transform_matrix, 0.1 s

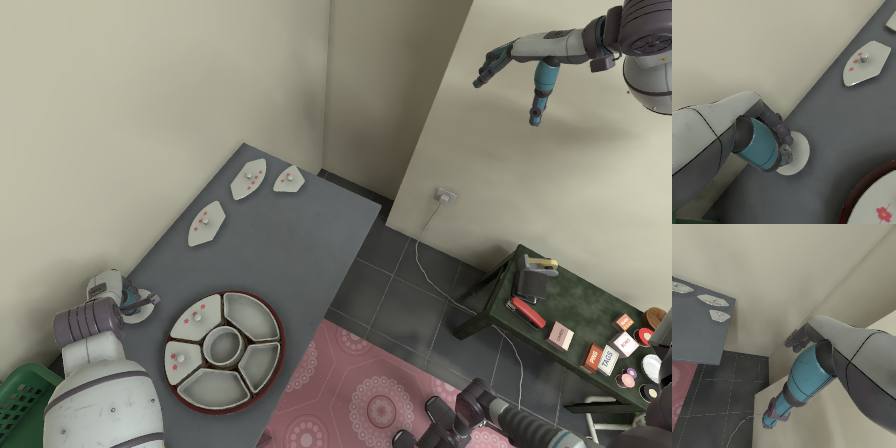R 598 -327 407, 0 0 -100, 100 0 0, 119, tips 21 -14 152, 30 130 154, 6 130 155. L 853 530 46, 0 0 -100, -100 2 0, 6, tips 21 -43 153, 34 -70 155, 9 -71 154. Base. Camera 396 352 898, 34 -35 -87, -64 -77 7
right matrix: 0.001 1.000 0.001 0.598 1.000 -0.001 0.001 -0.327 0.001 0.001 -1.000 0.407; gripper: 0.119; thumb: 0.021 -0.014 0.152; index: 0.030 0.130 0.154; middle: 0.006 0.130 0.155
left matrix: -0.017 -1.000 -0.002 0.853 -1.000 0.017 0.003 0.530 -0.003 0.002 -1.000 0.046; gripper: 0.006; thumb: 0.021 -0.043 0.153; index: 0.034 -0.070 0.155; middle: 0.009 -0.071 0.154
base: 0.000 0.000 0.000

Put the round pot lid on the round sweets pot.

right matrix: 0.001 1.000 0.001 0.597 1.000 -0.001 0.001 -0.327 0.001 0.001 -1.000 0.408
left matrix: -0.174 -0.985 -0.001 0.819 -0.985 0.174 0.003 0.513 -0.003 0.002 -1.000 0.087; gripper: 0.000; thumb: 0.022 -0.049 0.152; index: 0.033 -0.067 0.154; middle: 0.009 -0.070 0.154
